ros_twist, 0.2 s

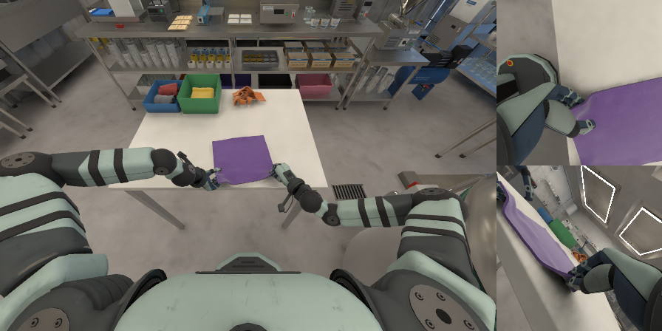R 482 -101 829, 55 30 -78, 69 36 63, 0, tips 15 30 106, 21 41 105, 3 42 106, -10 38 102. L 468 121 835, 69 -59 -42, 32 -27 91, 31, tips 13 -17 104, 18 -61 105, 3 -60 105, -10 -61 102. Base. Head 0 56. Camera 125 0 1409, 56 0 -83, 0 -100 0

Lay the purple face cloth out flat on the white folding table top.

right_twist: {linear: {x: 0.000, y: 0.000, z: 0.000}, angular: {x: 0.00, y: 0.00, z: 0.00}}
right_gripper: {position: 0.000}
right_thumb: {thumb_x: 0.000, thumb_y: 0.000, thumb_z: 0.000}
right_index: {index_x: 0.000, index_y: 0.000, index_z: 0.000}
right_middle: {middle_x: 0.000, middle_y: 0.000, middle_z: 0.000}
right_ring: {ring_x: 0.000, ring_y: 0.000, ring_z: 0.000}
left_twist: {linear: {x: -0.003, y: 0.000, z: 0.005}, angular: {x: 0.00, y: 0.00, z: 0.00}}
left_gripper: {position: 0.030}
left_thumb: {thumb_x: 0.000, thumb_y: 0.000, thumb_z: 0.000}
left_index: {index_x: 0.000, index_y: 0.000, index_z: 0.000}
left_middle: {middle_x: 0.000, middle_y: 0.000, middle_z: 0.000}
left_ring: {ring_x: 0.000, ring_y: 0.000, ring_z: 0.000}
cmd_vel: {linear: {x: 0.000, y: 0.000}, angular: {z: 0.00}}
head: {pan: 0.00, tilt: 0.00}
